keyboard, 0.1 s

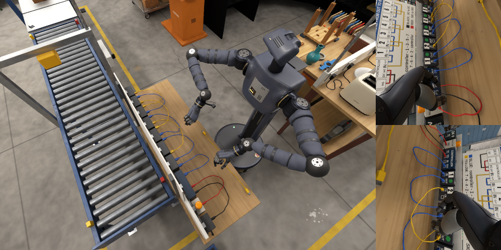R -30 1086 647, -64 76 5, -9 -1 -100, 14, tips 15 26 125, 16 67 125, 7 44 74, -10 40 66, -21 39 59. L 164 1084 333, -26 75 -61, 93 3 -37, 14, tips 15 -26 125, 15 -67 126, 7 -43 74, -10 -40 66, -21 -39 59. Base. Camera 1227, -2 87 49, 100 2 0

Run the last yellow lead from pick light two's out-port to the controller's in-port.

R> d16 f3 s4 e4 x1 L> d19 f2 s11 q3 x1
